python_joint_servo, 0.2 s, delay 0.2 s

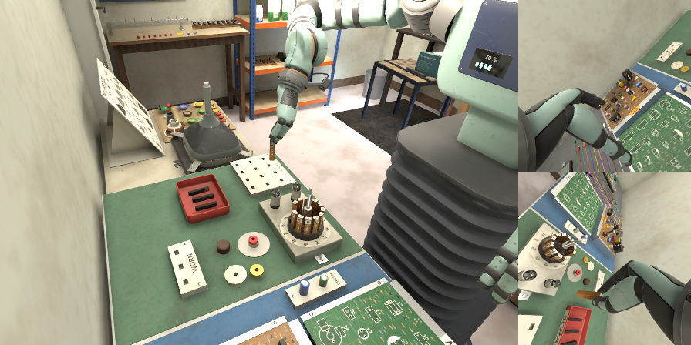R joints 41 73 -48 129 70 -66 20, 424 -223 217, 28 -26 -93, 52 85 -8, 0, tips 12 29 105, 13 47 106, 6 37 59. L joints 54 83 -44 139 88 -95 100, 397 243 317, 0 0 -100, -100 0 0, 81, tips 13 10 103, 18 -89 104, 3 -90 105. Torso joints 329. Base. Camera 715 301 562, -36 -72 -59, -90 43 2
right.servo_j([0.718, 1.271, -0.837, 2.244, 1.229, -1.159, 0.352])
right.gripper.move(0.000)
right.move_thumb(0.012, 0.029, 0.105)
right.move_index(0.013, 0.047, 0.106)
right.move_middle(0.006, 0.037, 0.059)
left.servo_j([0.943, 1.446, -0.762, 2.430, 1.533, -1.653, 1.749])
left.gripper.move(0.081)
left.move_thumb(0.013, 0.010, 0.103)
left.move_index(0.018, -0.089, 0.104)
left.move_middle(0.003, -0.090, 0.105)
torso.move(0.329)
base.move(0.000, 0.000, 0.000)

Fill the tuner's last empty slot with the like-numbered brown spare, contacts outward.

right.servo_j([0.895, 0.916, -0.980, 2.247, 1.245, -2.073, 1.564])
right.move_thumb(0.013, 0.032, 0.104)
right.move_index(0.014, 0.043, 0.104)
right.move_middle(0.006, 0.037, 0.060)
left.servo_j([0.942, 1.448, -0.761, 2.431, 1.533, -1.651, 1.749])
